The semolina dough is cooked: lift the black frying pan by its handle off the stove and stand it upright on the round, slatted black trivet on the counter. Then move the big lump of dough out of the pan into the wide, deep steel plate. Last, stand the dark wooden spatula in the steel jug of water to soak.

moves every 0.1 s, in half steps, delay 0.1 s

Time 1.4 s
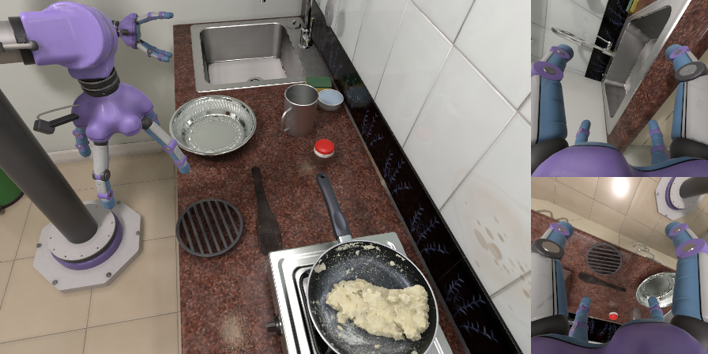C551 R436632373500600500519500598196t500390679i609500679m500609679r391500679 L406681580598520510503532405196t500610679i610500679m500390679r390500679

hold
R502500499
R508500499501498497500
R519502494503494492500
R533502490503490488500
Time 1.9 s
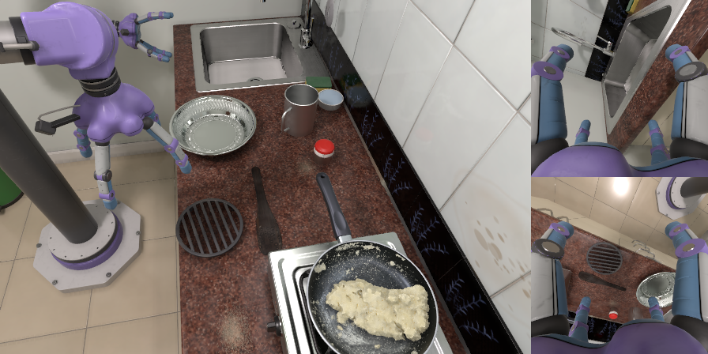C551 R437632373501600500518499598196t500390679i609500679m500609679r391500679 L406681580598520510503532405196t500610679i610500679m500390679r390500679

R546502486505488482500
R556502483505484478500
R566504477506482473500
R575504473503480468500
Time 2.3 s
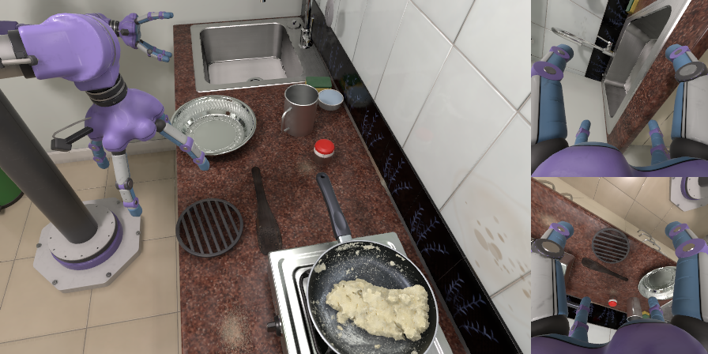C551 R448632370514599505507494600196t500390679i609500679m500609679r391500679 L406681580598520510503532405196t500610679i610500679m500390679r390500679

R582500472501478464500
R587500470501476462500
R590500466498476461500
R589502464495478459500
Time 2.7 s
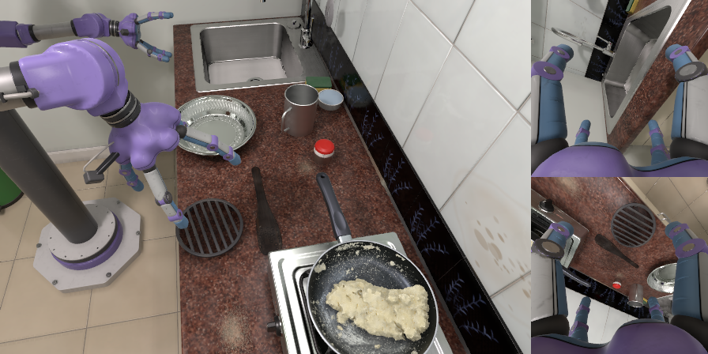C551 R465632364536593511489492599196t500390679i609500679m500609679r391500679 L406681580598520510503532405196t500610679i610500679m500390679r390500679

R587502463492480458500
R583502465490480458500
R579502467489482461500
R574506469487484462500
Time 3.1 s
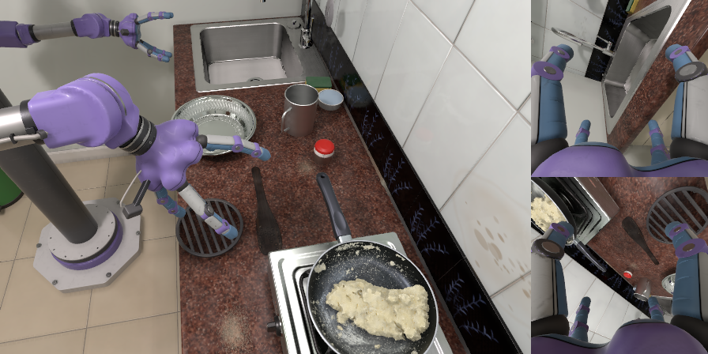C551 R483632356559580514472503596196t500390679i609500679m500609679r391500679 L406681580598520510503532405196t500610679i610500679m500390679r390500679

R567510474486486465500
R557508476483490468500
R550508480485492472500
R544510485485492476500
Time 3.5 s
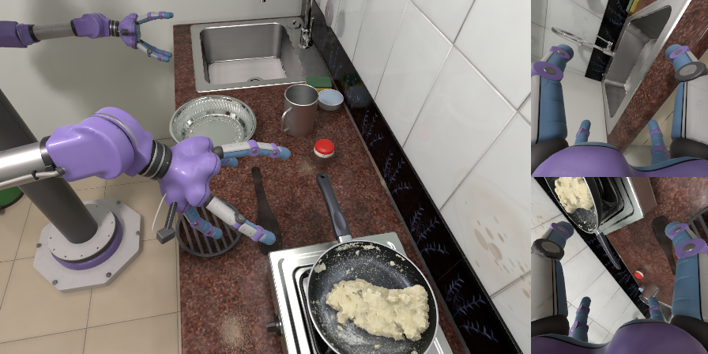C551 R497634351574566514465519592196t500390679i609500679m500609679r391500679 L406681580598520510503532405196t500610679i610500679m500390679r390500679

R533508490486494480500
R525506493491496484500
R517506494492498488500
R512504497
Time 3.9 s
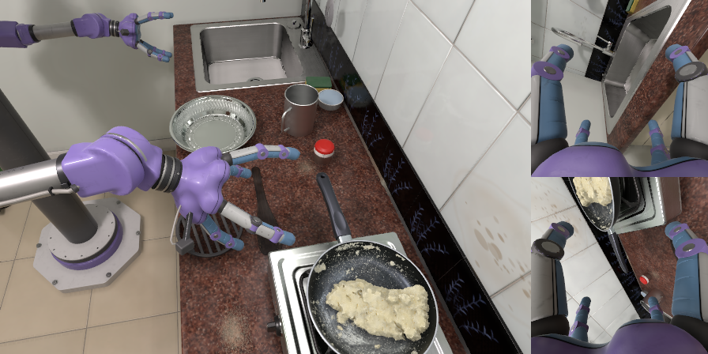C551 R503635349581557513464531588196t500390679i609500679m500609679r391500679 L406681580598520510503532405196t500610679i610500679m500390679r390500679

R505502498498500496500
R502502499499500498500
hold
hold
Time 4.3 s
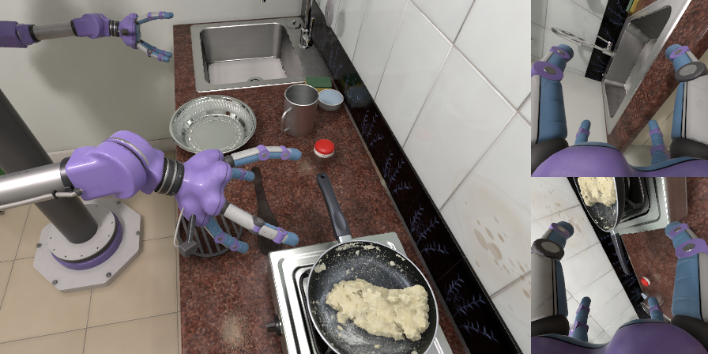C551 R505635348583555512465534587196t500390679i609500679m500609679r391500679 L406681580598520510503532405196t500610679i610500679m500390679r390500679

hold
R506500499492496497500t500508500i492500500m500492500r508500500
R512502501485492491500t500512500i488500500m500488500r512500500
R517504503479490488500t500511500i489500500m500489500r511500500
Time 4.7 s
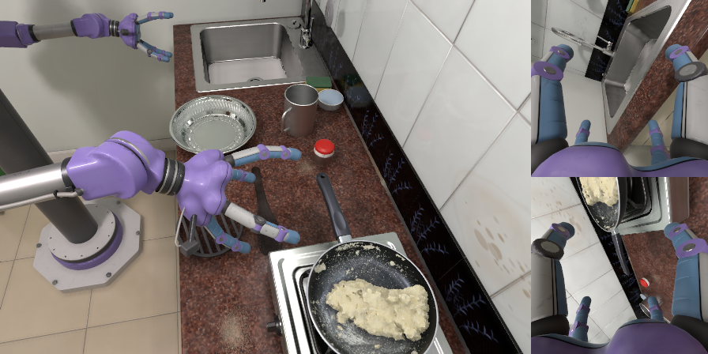C551 R505635348583554512464538585191t500395679i605500679m500605679r395500679 L406681580598520510503532405196t500610679i610500679m500390679r390500679

R519504503476490487500t500508500i489500500m500489500r511500500
R520504504476490487500t500505500i489500500m500489500r511500500
R519504503476490487500t500505500i489500500m500489500r511500500
R519504503476490487500t500506500i489500500m500489500r511500500
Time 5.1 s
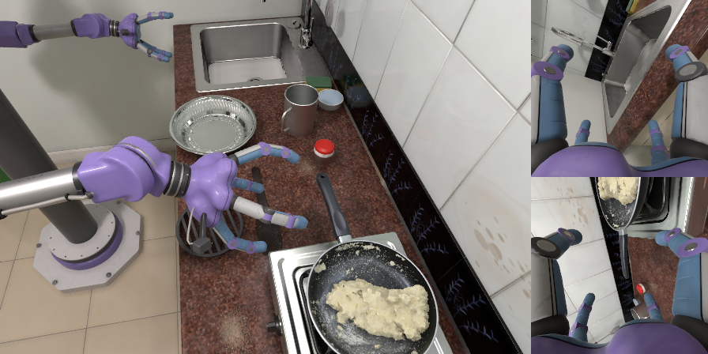C551 R509636349587548510462554575165t500406679i591500679m500591679r409500679 L406681580598520510503532405196t500610679i610500679m500390679r390500679

R520504504476490487500t500507500i489500500m500489500r511500500
R520504504475490487500t500508500i489500500m500489500r511500500
R518504505475490487500t500508500i489500500m500489500r511500500
R518506505476492487500t500509500i490500500m500490500r510500500
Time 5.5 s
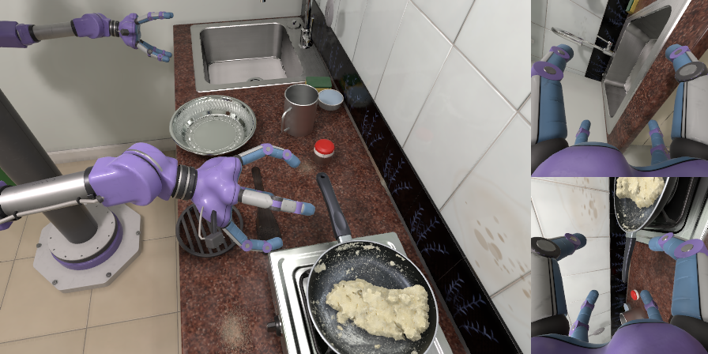C551 R513636350591541509462570560144t500414679i578500679m500578679r422500679 L406681580598520510503532405196t500610679i610500679m500390679r390500679

R517506503476492485500t500509500i495500500m500496500r504500500
R518504505474492486500t500509500i496500500m500497500r504500500
R518504505475492487500t500509500
R519506507475494487500t500503500i489500499m500489499r511500499
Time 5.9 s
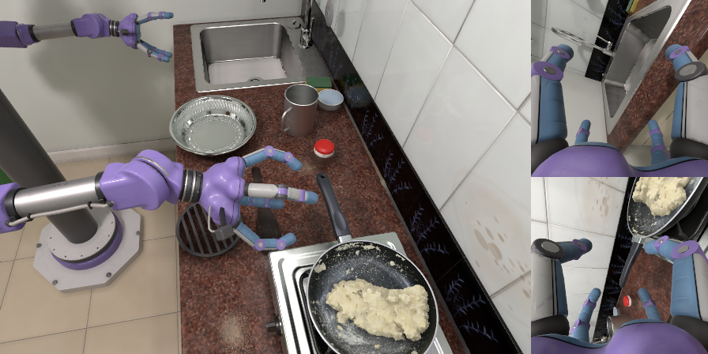C551 R517637351594533508467584543126t500425679i571500679m500571679r429500679 L406681580598520510503532405196t500610679i610500679m500390679r390500679

R518508505475494487500t500503500i499500500m500499500r501500500
R516508506475494487500t500506499i492500499m500491499r508500499
R515510504475494487500t500502500i505500500m500504500r495500500
R516514506475496487500r496500500
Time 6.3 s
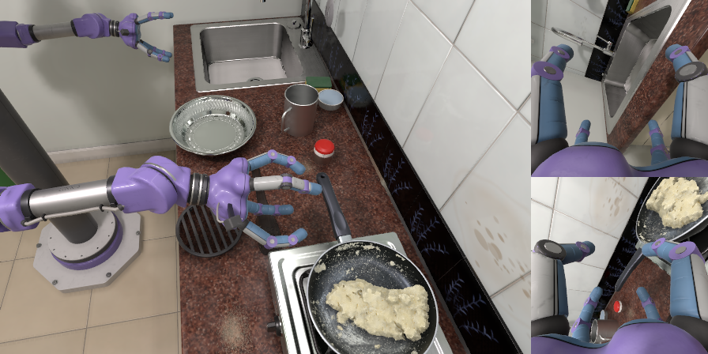C551 R521638352596526507473593525114t500432679i565500679m500565679r435500679 L406681580598520510503532405196t500610679i610500679m500390679r390500679

R517516503474496486500t500498500
R515520504475496487500m500503500
R515526504475498489500
R519534507483500492500
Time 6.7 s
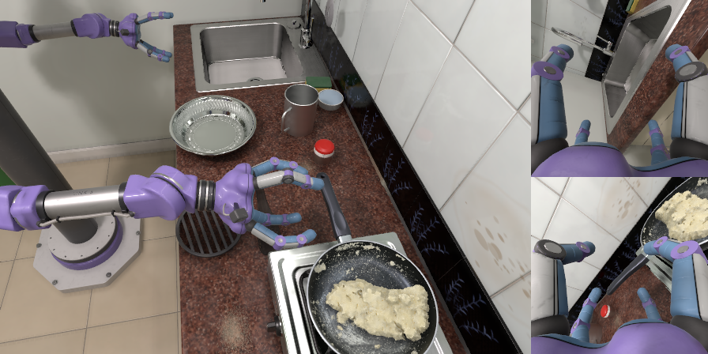C551 R524642353598518506481598506119t500430679i569500679m500569679r431500679 L406681580598520510503532405196t500610679i610500679m500390679r390500679

R519540507
R511526506
hold
R500500500
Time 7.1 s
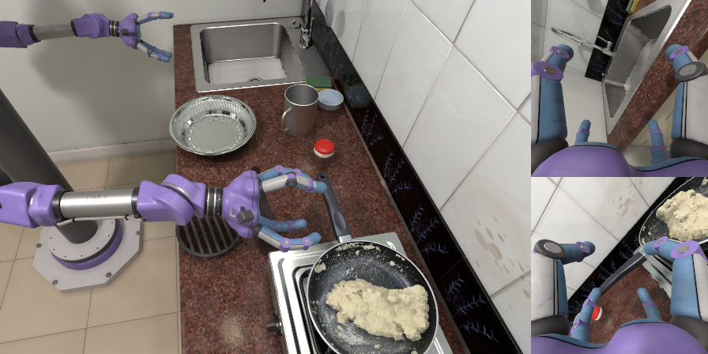C551 R527648355599516505484599501120t500430679i569500679m500569679r430500679 L406681580598520510503532405196t500610679i610500679m500390679r390500679

hold
hold
R522502501500502500500
R544506504500504500500
R559506509500506500500
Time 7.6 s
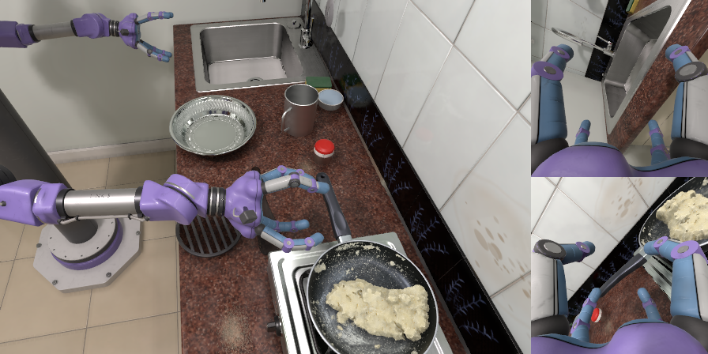C551 R530648355599516504484599501120t500430679i570500679m500569679r430500679 L406681580598520510503532405196t500610679i610500679m500390679r390500679

R562506507498506501500
R564504506498506501500
R562504507
R553500507500504500500
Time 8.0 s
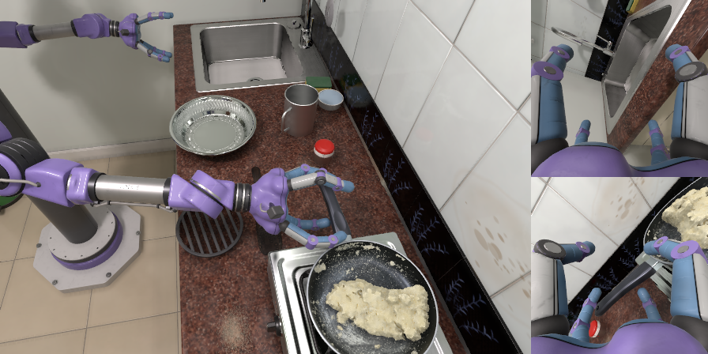C551 R542649356599516501484599501120t500430679i570500679m500569679r430500679 L406681580597520510503532405196t500610679i610500679m500390679r390500679

R548500505498506501500
R536496501
R524486500501502502500
R509480496501500502500
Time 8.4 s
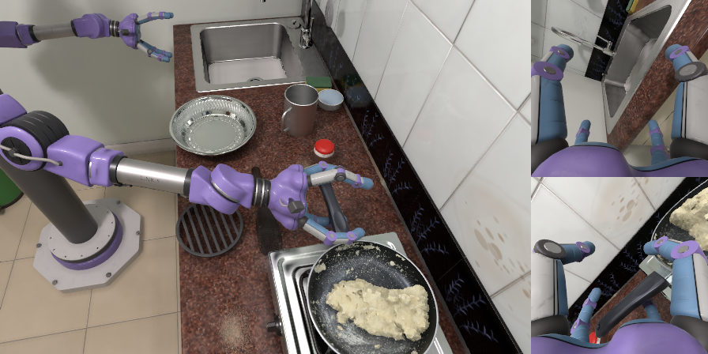C551 R551648357599516499484599501120t500430679i570500679m500569679r430500679 L406681580597520510503532405196t500610679i610500679m500390679r390500679

R498480496500498500500
R484486498500492500500
R471492500500488500500
R461496500500484500500m500497500
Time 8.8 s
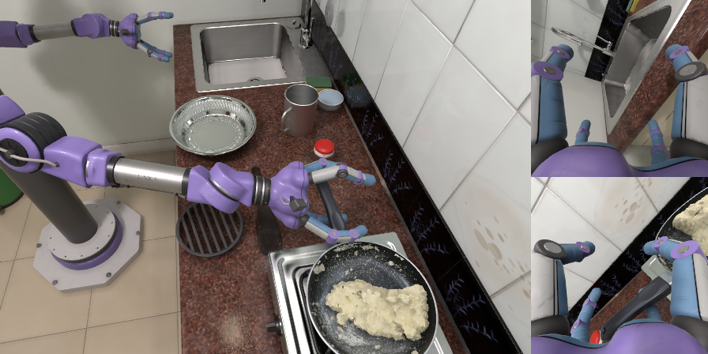C551 R550645357599516502484599501123t500430679i570500679m500573679r430500679 L406681580598520510503531405196t500610679i610500679m500390679r390500679

R456498500500480500500m500496500
R453498499500478500500
R453498499500478500500m500496500
R462502499500482500500m500496500
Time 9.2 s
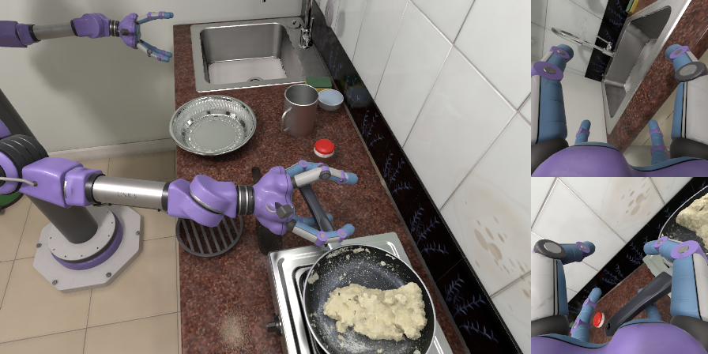C551 R541645357597517515484599498122t500430679i570500679m500571679r430500679 L406681580598520509503531405196t500610679i610500679m500390679r390500679

R476510500502488499500m500496500
R489518500500494500500
R498524501497496499500
R512522501495498498500m500501500
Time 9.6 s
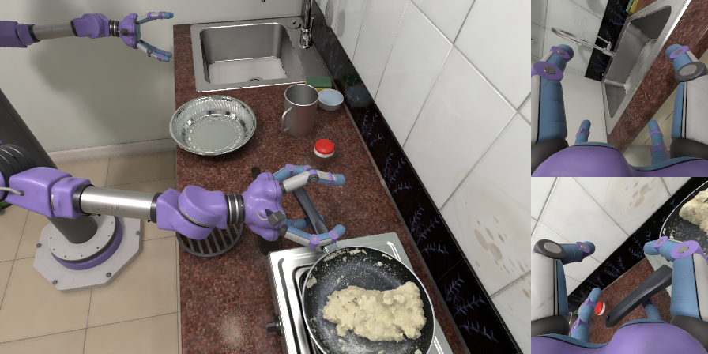C551 R536647357596516522484599497118t500430679i570500679m500568679r430500679 L406681580598520510503532405196t500610679i610500679m500390679r390500679

R523520498493498494500
R529516496490500493500m500502500
R527514497490500493500
R520508500492500497500
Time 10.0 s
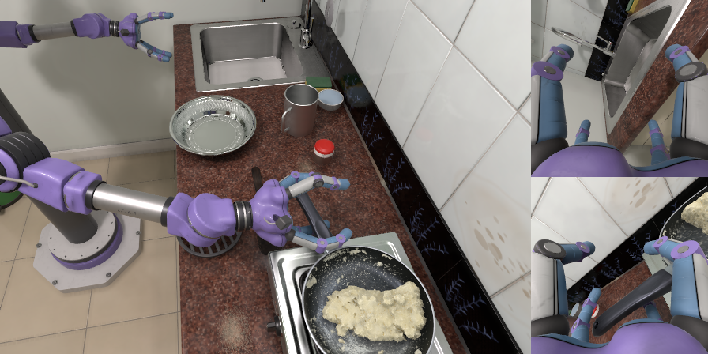C551 R541651357597513522488599491119t500430679i570500679m500569679r430500679 L406681580598520510503532405196t500610679i610500679m500390679r390500679

hold
hold
R500502500500500500500
hold
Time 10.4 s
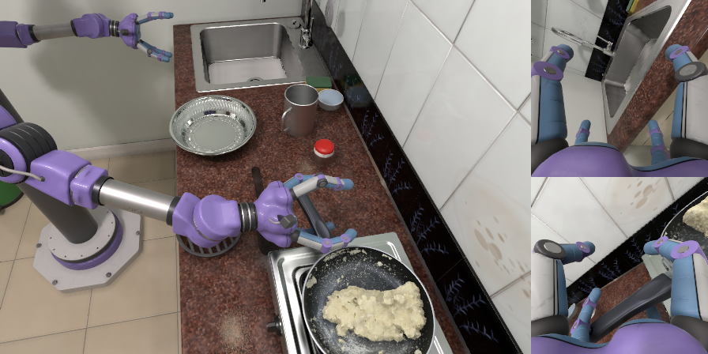C551 R542652357597513522489599489120t500430679i570500679m500569679r430500679 L406681580598520510503532405196t500610679i610500679m500390679r390500679

hold
R507498492500506500500
R514498483498510501500
R519500478498512501500
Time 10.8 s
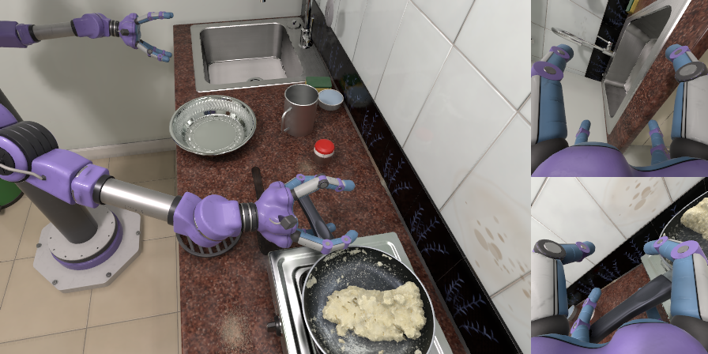C551 R544651356597513520489599489120t500430679i570500679m500569679r430500679 L406681580598520510503532405196t500610679i610500679m500390679r390500679

R517500479500512500500
R509500487500508500500
R504500494
hold
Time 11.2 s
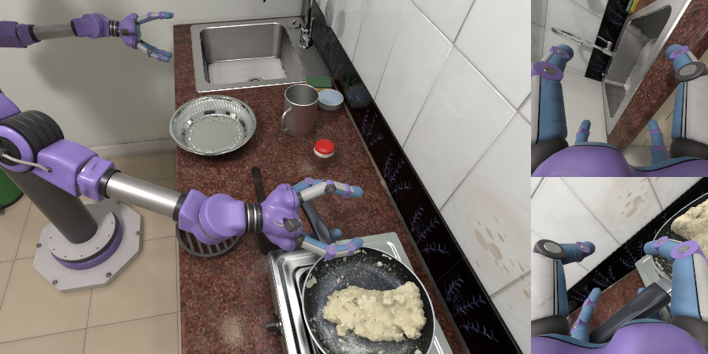C551 R546651352598513513488599489120t500430679i570500679m500569679r430500679 L406681580598520510503532405196t500610679i610500679m500390679r390500679

hold
hold
Rt500516501m500491501
Rm500494502
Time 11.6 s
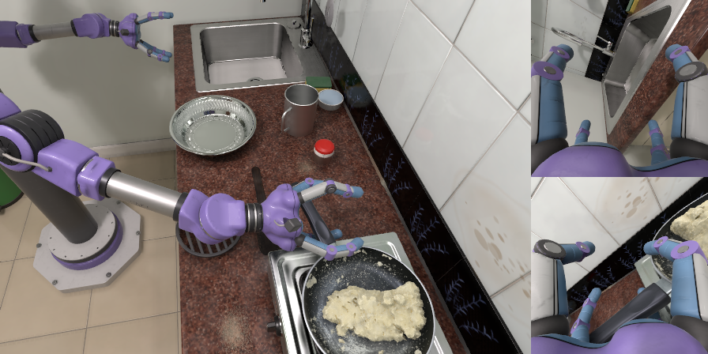C551 R546651352598513513488599489119t500430679i570500679m500569679r430500679 L406681580598520510503532405196t500610679i610500679m500390679r390500679

Rt500516500m500494502
Rt500516499m500494502
Rm500494502
Rm500494502
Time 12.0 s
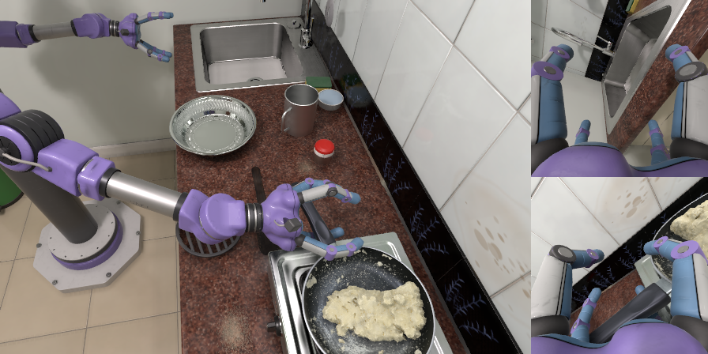C551 R546651352598513513488599489089t500452679i570500679m500561681r430500679 L406681580598520510503532405196t500610679i610500679m500390679r390500679

Rm500494502
Rm500494502
Rm500494502
Rm500494501
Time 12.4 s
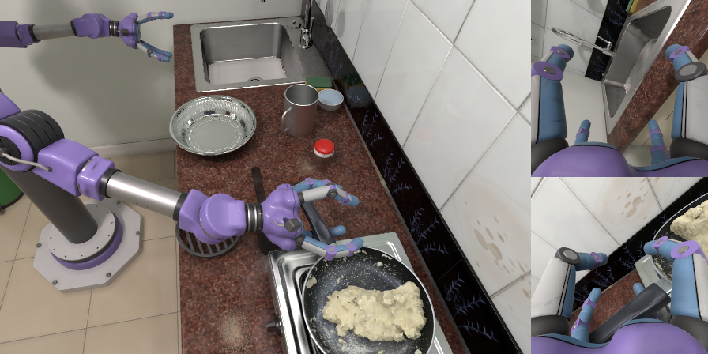C551 R546651352598513513488599489078t500458679i570500679m500555684r430500679 L406681580598520510503532405196t500610679i610500679m500390679r390500679

Rm500494501
Rm500494501
Rm500494501
Rm500492500
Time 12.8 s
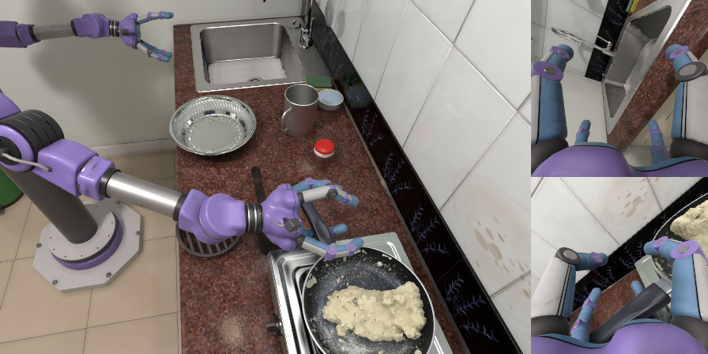C551 R546651352598513513488599489071t500458679i570500679m500548685r430500679 L406681580598520510503532405196t500610679i610500679m500390679r390500679

Rm500491499
Rm500490499
Rm500490499
Rm500490498
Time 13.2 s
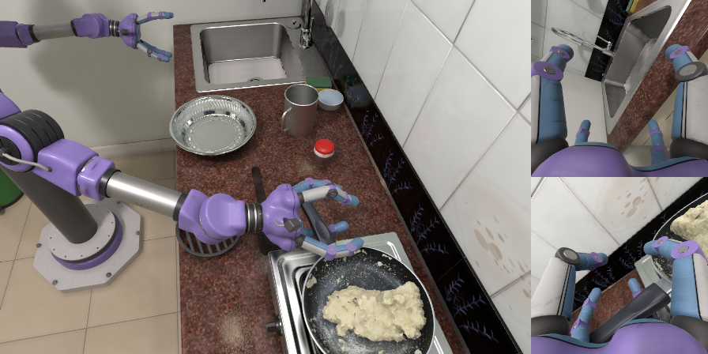C551 R546651352598513513488599489061t500458679i570500679m500538685r430500679 L406681580598520510503532405196t500610679i610500679m500390679r390500679

R501498502499502498500m500489498
R500496504498502496500m500489497
R498492505496500495500m500489497
R498492505496500495500m500488496
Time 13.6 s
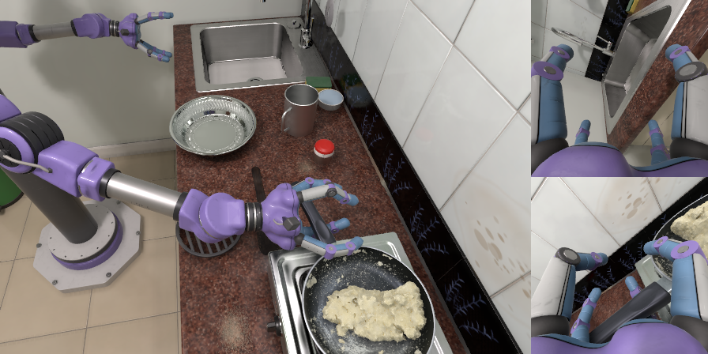C551 R546651353599512512490599488052t500458679i570500679m500529683r430500679 L406681580598520510503532405196t500610679i610500679m500390679r390500679

R500492504495500494500m500488496
R499490507495500494500
R499488507492502493500m500489496r499502500
R499486507493502494500r498505500
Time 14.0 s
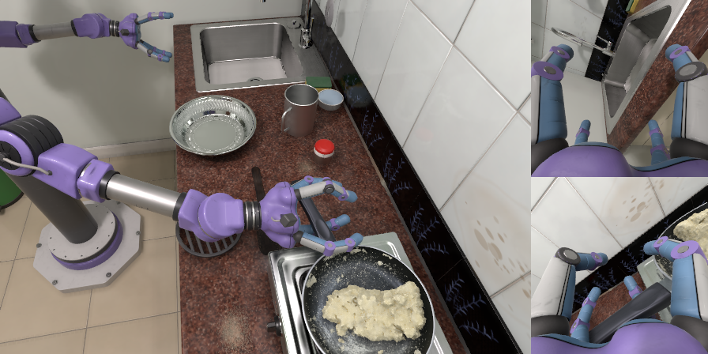C551 R546650354599508512494599486050t500458679i570500679m499528683r431498679 L406681580598520510503532405196t500610679i610500679m500390679r390500679

R501482506493500494500r498508500
R500476504r497510500
R499470503r496510499
R498466501
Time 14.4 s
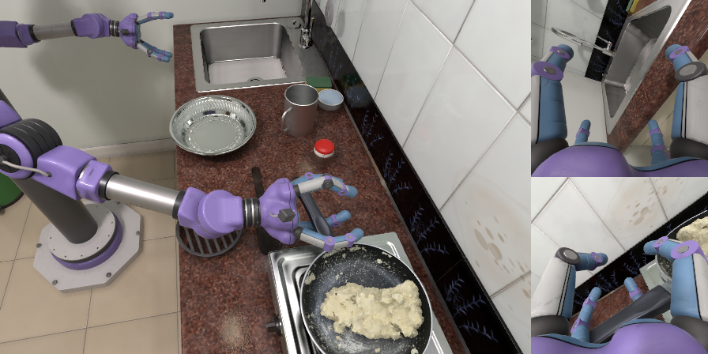C551 R546647355599505512497599486055t500458679i570500679m496532684r431500679 L406681580598520510503532405196t500610679i610500679m500390679r390500679

R499464498488500497500
R499464498
R498464501485500496500r500499500
R498472501r500497500
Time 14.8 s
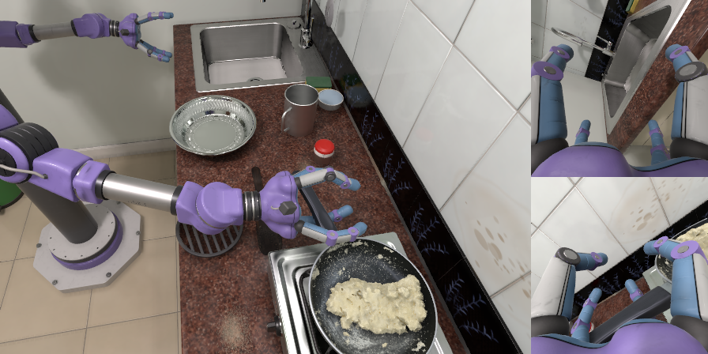C551 R546641355599505512497599485059t500458679i570500679m494537685r430501679 L406681580598520510503532405196t500610679i610500679m500390679r390500679

R498484501
R498492501488500497500r498503500
Rr496510500
R498492501486500498500r493510500
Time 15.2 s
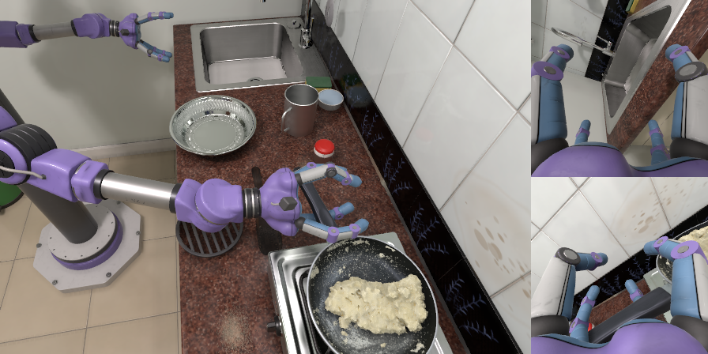C551 R546639355599505512497599484060t500458679i570500679m493537685r433493679 L406681580598520510503532405196t500610679i610500679m500390679r390500679

hold
hold
R494492505483502492500
R489490509482502489500
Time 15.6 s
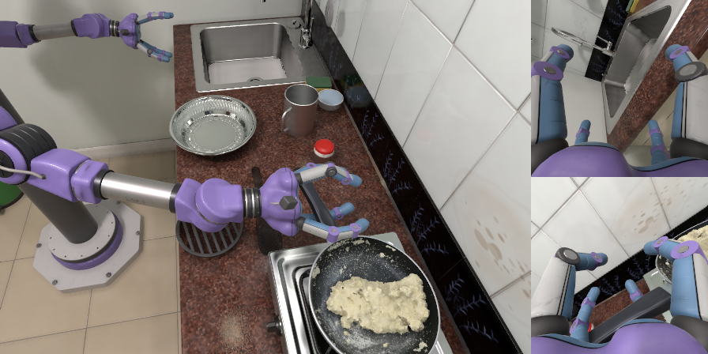C551 R546639355599505512497598483060t500458679i570500679m493538685r430496679 L406681580598520510503532405196t500610679i610500679m500390679r390500679

R476490515480498485500
R464490518479494483500
R442494522481490487500
R423498528486486493500
